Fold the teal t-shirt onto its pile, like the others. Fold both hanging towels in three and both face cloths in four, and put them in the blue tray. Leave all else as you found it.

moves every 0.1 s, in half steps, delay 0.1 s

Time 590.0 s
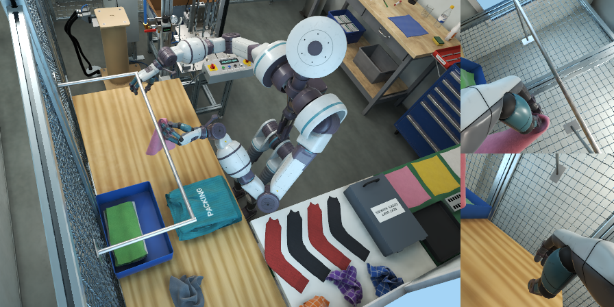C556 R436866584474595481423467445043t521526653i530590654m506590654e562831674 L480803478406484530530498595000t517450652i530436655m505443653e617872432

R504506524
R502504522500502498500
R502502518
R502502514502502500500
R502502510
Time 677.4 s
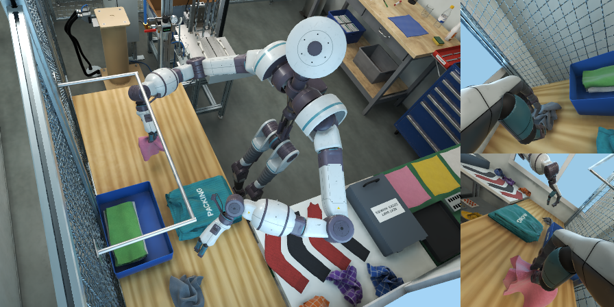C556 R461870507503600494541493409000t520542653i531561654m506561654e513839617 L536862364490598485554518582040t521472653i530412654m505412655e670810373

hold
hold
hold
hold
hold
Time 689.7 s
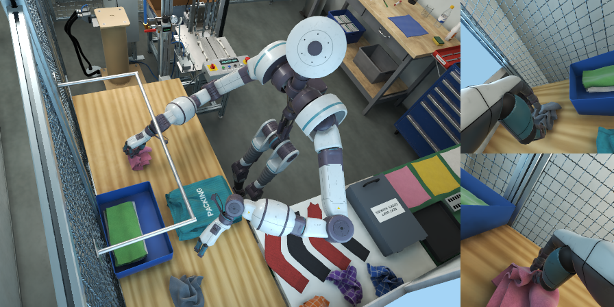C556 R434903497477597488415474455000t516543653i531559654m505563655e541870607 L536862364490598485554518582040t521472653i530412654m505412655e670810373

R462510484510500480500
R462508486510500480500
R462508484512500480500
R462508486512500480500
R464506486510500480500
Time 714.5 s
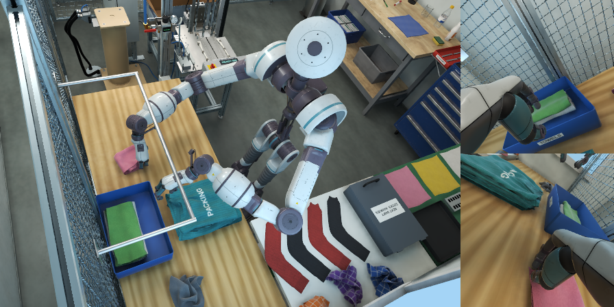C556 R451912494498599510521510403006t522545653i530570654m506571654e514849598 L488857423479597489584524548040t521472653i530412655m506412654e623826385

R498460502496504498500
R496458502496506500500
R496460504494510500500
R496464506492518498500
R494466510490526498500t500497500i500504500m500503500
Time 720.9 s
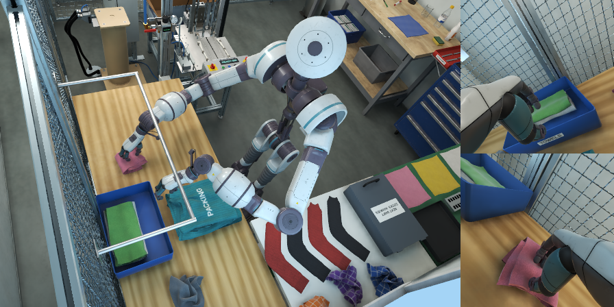C556 R435911501497600498422497437034t522530654i530585655m506584655e529861607 L488857423479597489584524548040t521472653i530412655m506412654e623826385

Rt500506500i500495500m500494500
Rt500506500i500495500m500494500
R502510500t500506499i500494499m500493499
Rt500507499i500494500m500493499
Rt500502499i500494500m500493499
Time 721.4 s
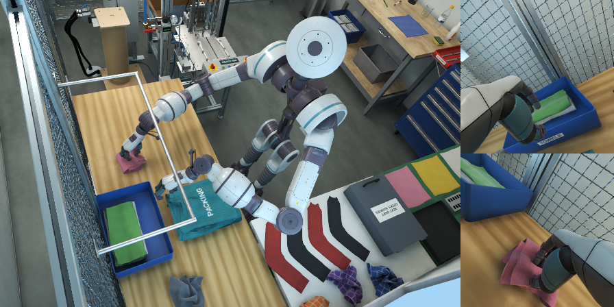C556 R435911501497600498422497437023t521535654i530579655m506578655e529861607 L488857423479597489584524548040t521472653i530412655m506412654e623826385

R500508500i500495500m500499499
Ri500493499
Ri500492499
R502508502i500497499m500499500
Rt501514497i499491497m500495499
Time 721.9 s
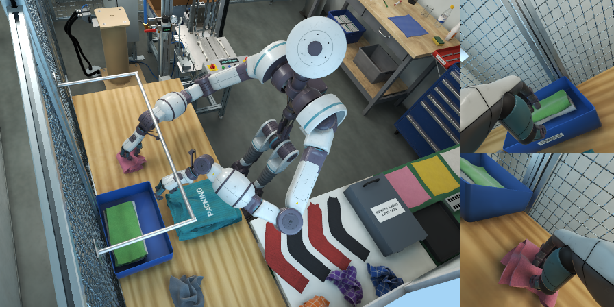C556 R435911501497600498422496437020t521534653i530574655m506576654e529861607 L488857423479597489584524548040t521472653i530412655m506412654e623826385

Rt503526492i499484493m500491497
Rt504534488i499478491m501488495
Rt503532488
hold
Rt503531488i500481492
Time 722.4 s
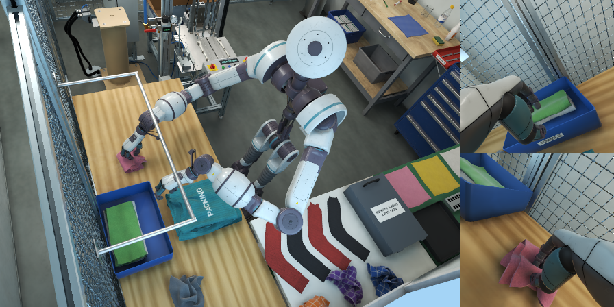C556 R435911501497600498422497438011t522539653i530570654m506571653e529861607 L488857423479597489584524548040t521472653i530412655m506412654e623826385

Rm500491497
R500508500t502531488i499480492
Rt502532488
R502510498m500491496
Rt502533488i498480492
R502508500m501491496
Ri499479491m501490496
Rt503533487
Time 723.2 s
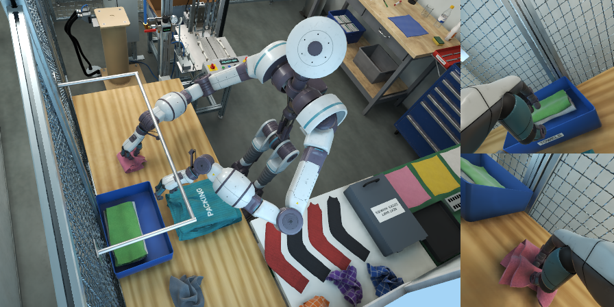C556 R435911501497600498422497437009t522540653i528569654m506570653e529861607 L488857423479597489584524548040t521472653i530412655m506412654e623826385

hold
Ri502478491
hold
hold
Rt502534487
Rm500490496
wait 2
Ri499478491m501490496
Rt502535487
hold
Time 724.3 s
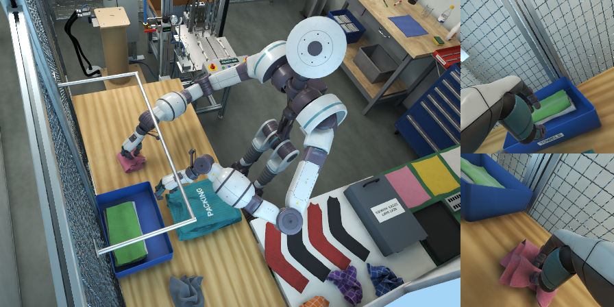C556 R435911501497600498422497437008t523540653i528568655m505568654e529861607 L488857423479597489584524548040t521472653i530412655m506412654e623826385

Rt503535486i502477490m501490495
Rt503536486m501489495
hold
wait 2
R500498498500500500500
R500494496498500502500
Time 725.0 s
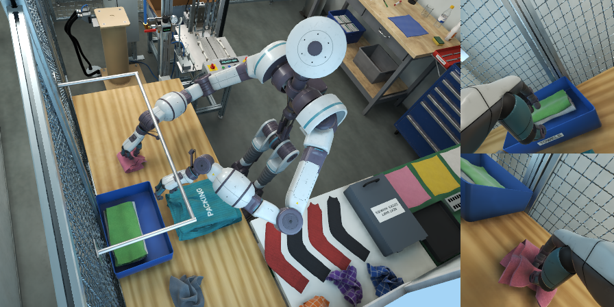C556 R435911501497600498422497437008t524540654i529568655m506568654e529861607 L488857423479597489584524548040t521472653i530412655m506412654e623826385

R498486496496500504500
R496476494496500504500
R494468494496500504500m501489495
R494468492496500506500
R494468494496500506500i499476490
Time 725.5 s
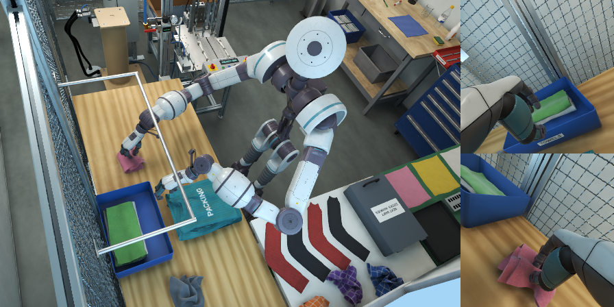C556 R434906500494600495422493438007t524540654i530568655m506568654e528861608 L488857423479597489584524548040t521472653i530412655m506412654e623825385

R494470494494500506500
R492470494494500506500
R492472492494500506500m500488495
R490470492494500508500
R490472492494500508500t501537485
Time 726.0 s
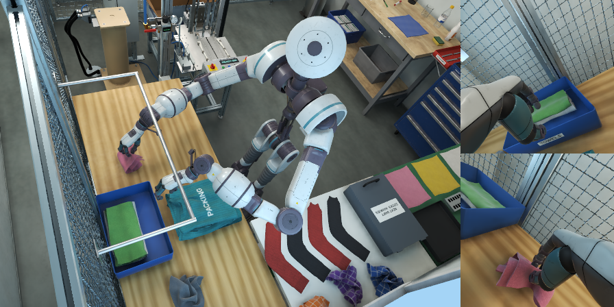C556 R432897498489599490423485438007t525540654i532567655m506568654e528860608 L488857423479597489584524548040t521472653i530412655m506412654e623826385

R492478494496500506500i497476489
R494484494498500504500
hold
R500498498
Rm502488494
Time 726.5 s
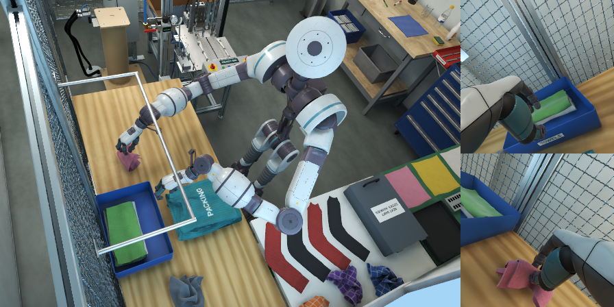C556 R429892496484598487424480439007t524540654i530568655m505567655e528860608 L488857423479597489584524548040t521472653i530412655m506412654e623826385

hold
hold
hold
hold
hold
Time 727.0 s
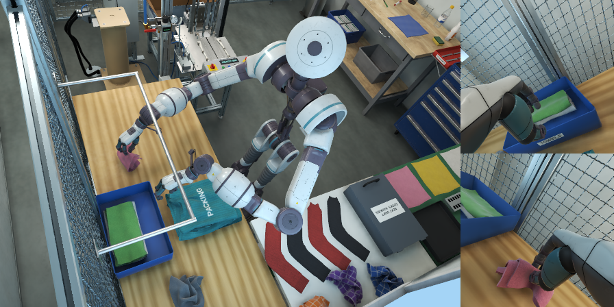C556 R429892496484598487424480439007t524540654i529568655m506567655e528860608 L488857423479597489584524548040t521472653i530412655m506412654e623826385

hold
hold
hold
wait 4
R498488500498500502500 L508500490500498500500
R498472498 L518500476500496500500
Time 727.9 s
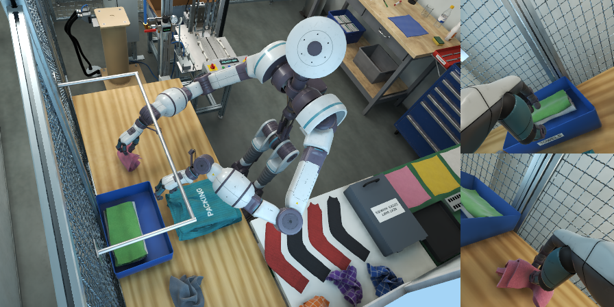C556 R429892496484598487424480439007t524540654i529568655m506567655e528860608 L488857423479597489584524548040t521472653i530412655m506412654e623826385

R498456490498502502500 L530500460500494498500
R498450482498504502500 L539500448502494498500
R500450474 L541502444502494498500e550484479
R500454470500504502500 L541502444502494498500e548482479
R500458466500504502500 L539500444500492498500e546482481
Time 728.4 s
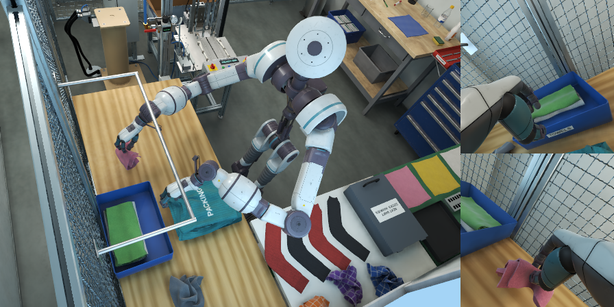C556 R429881493482597486423477440006t524540654i529568655m506567655e525858606 L496857413481597488582522552040t521472653i530412655m506412654e632824381

R502466464498504502500 L539502444500492498500
R500468462498504502500 L539498444502494498500
R502474460498504502500 L541498444502494498500
R505478454500504502500 L541502442
R507480446500504502500 L539504444500496498500
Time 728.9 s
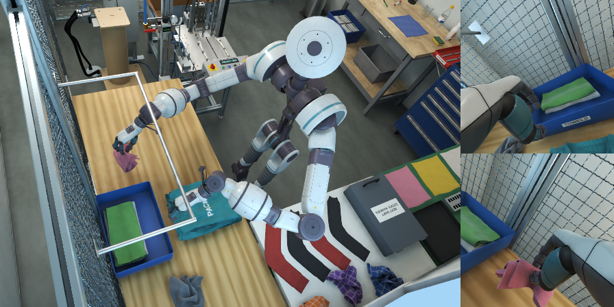C556 R429872483480597485421475443006t524540654i529568655m506567655e522858597 L506857398483598488579521557040t521472653i530412655m506412654e645819377

R507480440500506502500 L537502444502496498500e546474487
R507484436500506500500 L537502444502496498500
R507486434500506502500 L537502444500496498500
R509488434500506502500 L535506448500496498500
R509488434 L533504450
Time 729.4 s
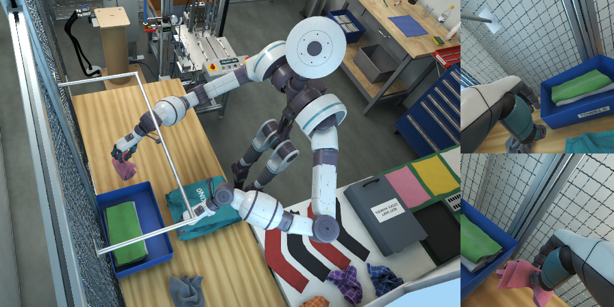C556 R431867467479597486419475447007t524540654i529568655m506567655e520858581 L516858383485598488578519560040t521472653i530412655m506412654e657814374

R509488432498504502500 L533504448502498500500
R511492432500506502500e499490442 L533506448502496498500
R513496434500506502500 L533508448
R509492434500506502500 L529504450
R511502432 L531508448500498498500
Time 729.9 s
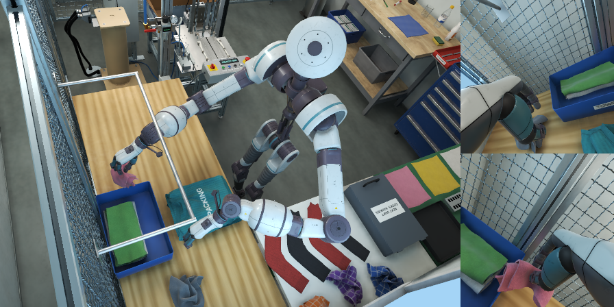C556 R433865449478597487417474451007t523540654i529567655m506567655e520856565 L525859370486598489576518562040t521472653i530412655m506412654e668809373

R511502432500504502500 L531512446502498498500e530478496
R511502432498506502500e495480452 L529512446
R513506434500506500500e484472460 L529514446
R511506436500506500500e493474454 L527516450
R511512434 L527520448502500498500
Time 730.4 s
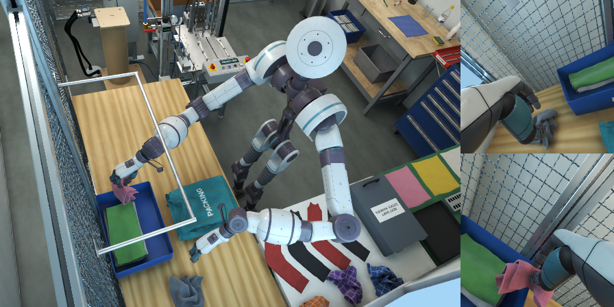C556 R436866431477597488415474454007t523540654i529567655m506567655e519852550 L533862356488599490576516563040t521472653i530412655m506412654e675804372

R513512432498504502500 L525520450
R513514434500506502500 L525522450
R513520438500506500500 L523522454
R509514450 L516516460500500500500
R506510464498502502500 L510514474
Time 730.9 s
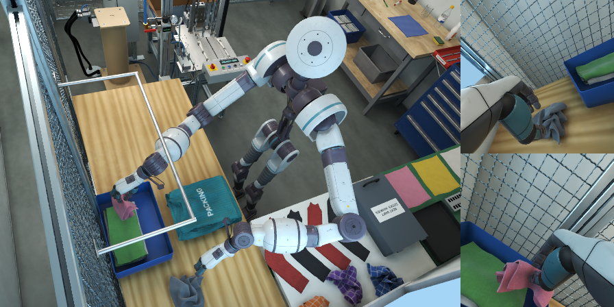C556 R439870414477597489413474458007t523540654i529567655m506567655e522847534 L539868343489599491576515563040t521472653i530412655m506412654e680802372

R504506482 L506508488
hold
hold
R500500502
hold
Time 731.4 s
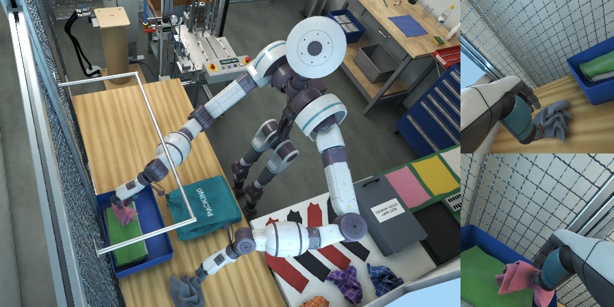C556 R440871409476596488413473459007t523540654i529567655m506568655e523846530 L541869339489599491576514563040t521472653i530412655m506412654e681802373

hold
hold
hold
hold
hold
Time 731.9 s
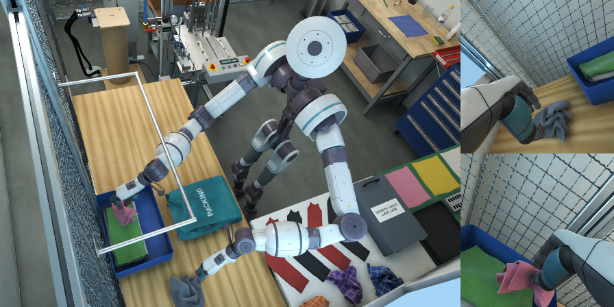C556 R440871409476596488413473459007t523540654i529567655m506568655e523846530 L541870339489599491576514563040t521472653i530412655m506412654e681802373

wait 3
R498506498500502500500
R496514496
R496524494500504500500
R496530494
R498532494500504500500
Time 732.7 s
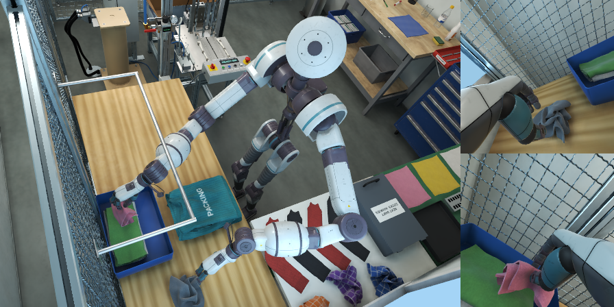C556 R439874409476596489412474460007t523540654i529567655m506568655e524846529 L541870339489599491576514563040t521472653i530412655m506412654e681802373

R498530496500504500500
R500532496500504500500e502500494
R502532500502504500500 L500500500
R506530502
R512528504500500498500
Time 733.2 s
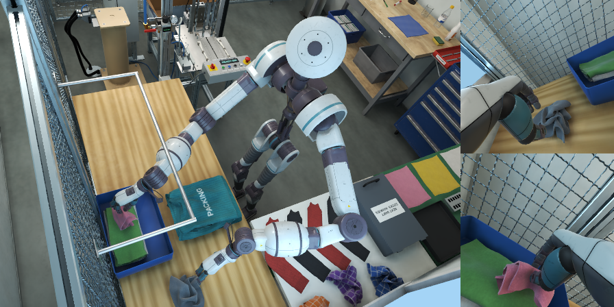C556 R439882408476597490411474463007t522540654i529567655m506568655e526847527 L541870339489599491576514563040t521472653i530412655m506412654e681802373

R518526506500500498500
R520522508500500498500
R520524506502500496500
R518526506502502494500
R514522504502502496500
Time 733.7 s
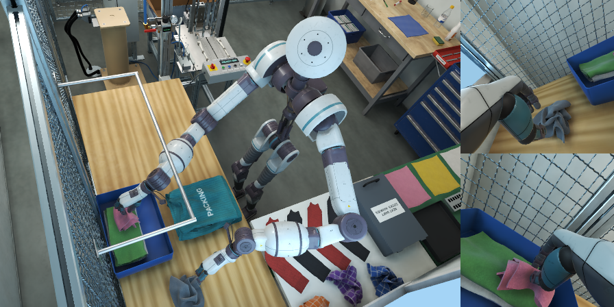C556 R444889409478597491410476462007t522540654i529567655m506567655e528851529 L541869339489599491576514563040t521472653i530412655m506412654e681802373

R508516504502500496500
R504508502
hold
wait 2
R498502500
R494504498
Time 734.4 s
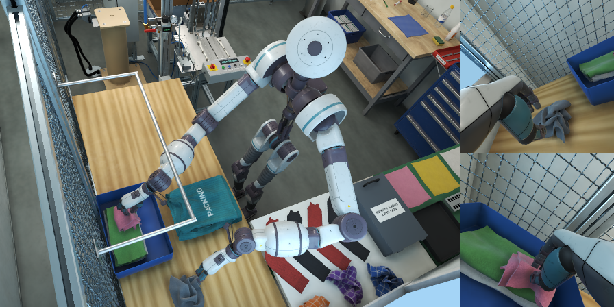C556 R446893410481598492410480462007t522540654i529567655m506567655e529852529 L541870339489599491576514563040t521472653i530412655m506412654e681802373

R490506498500500498500
R488508496502500496500
R488510496
R490510494500500498500
R490512496500500496500
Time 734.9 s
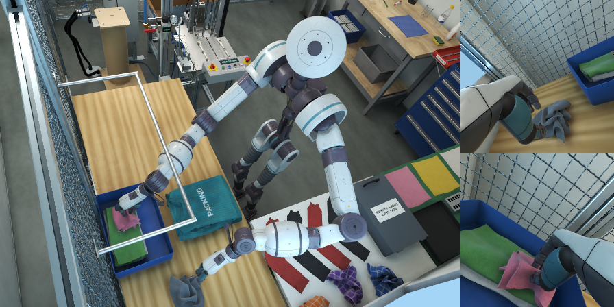C556 R443895409483598493409482462007t522540654i529567655m506567655e529850527 L541870339489599491576514563040t521472653i530412655m506412654e681802373

R490512496502500496500
R490512498
R492514498502500498500
R494512498500502496500
R496508498
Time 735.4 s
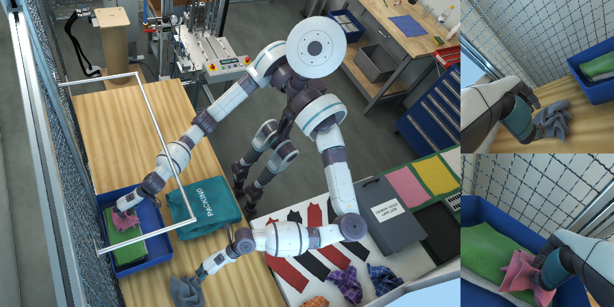C556 R441898409486599495409485461007t522540654i529567655m506567655e528847524 L541870339489599491576514563040t521472653i530412655m506412654e681802373

R498506500
hold
hold
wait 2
R500502500502500500500t503537486i499478490m501489495
R502504500t501523492i500490495m500498497
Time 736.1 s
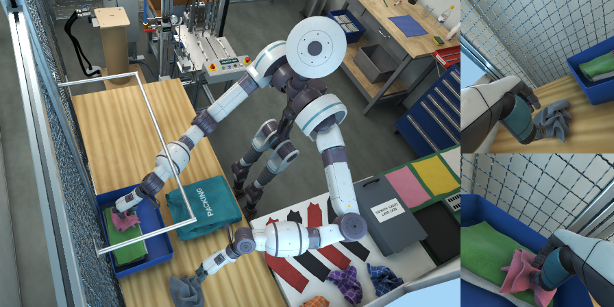C556 R441899408487599494409486462007t522540654i530566655m506567655e528847523 L541870339489599491576514563040t521472653i530412655m506412654e681802373

R504504500t499500498i499513500m500514499
R504504502t498487499i498526501m500520500
R504502502t499483500i498523500m500517500
R504502502t499482500i499518498m500515500
R504502502t499488499i499510497m500507500
